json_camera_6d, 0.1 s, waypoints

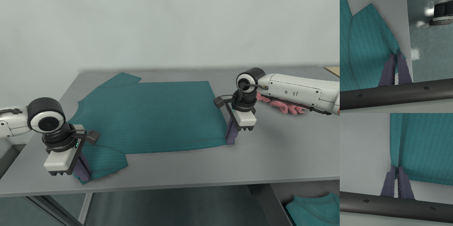R 228 101 639, 0 75 67, -5 -66 75, 8. L -266 197 530, 0 75 66, 6 66 -75, 8. Base. Head 0 41. Camera 668, 0 -75 -66
{"right": {"position": [0.228, 0.101, 0.639], "rotation": [-0.999, 0.036, -0.039, -0.053, -0.664, 0.746], "gripper": 0.008}, "left": {"position": [-0.266, 0.197, 0.530], "rotation": [0.998, -0.036, 0.045, 0.058, 0.664, -0.746], "gripper": 0.008}, "base": [0.000, 0.000, 0.000], "head": [-0.001, 0.721]}

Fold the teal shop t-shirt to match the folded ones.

{"right": {"position": [0.228, 0.103, 0.640], "rotation": [-0.999, 0.034, -0.040, -0.052, -0.657, 0.752], "gripper": 0.009}, "left": {"position": [-0.267, 0.199, 0.531], "rotation": [0.999, -0.033, 0.040, 0.052, 0.659, -0.751], "gripper": 0.009}, "base": [0.000, 0.000, 0.000], "head": [0.005, 0.720]}
